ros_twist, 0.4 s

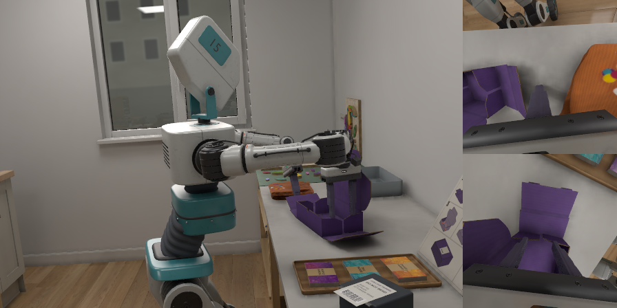R 505 -116 80, 1 0 -100, -100 2 -1, 65. L 513 283 22, -1 -42 -91, 3 91 -42, 0. Base. Camera -211 -1413 559, 25 95 -17, 96 -26 -7

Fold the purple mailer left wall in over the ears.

right_twist: {linear: {x: 0.000, y: 0.000, z: 0.000}, angular: {x: 0.00, y: 0.00, z: 0.00}}
right_gripper: {position: 0.066}
left_twist: {linear: {x: 0.001, y: -0.026, z: 0.019}, angular: {x: -0.07, y: 0.00, z: 0.00}}
left_gripper: {position: 0.012}
cmd_vel: {linear: {x: 0.000, y: 0.000}, angular: {z: 0.000}}
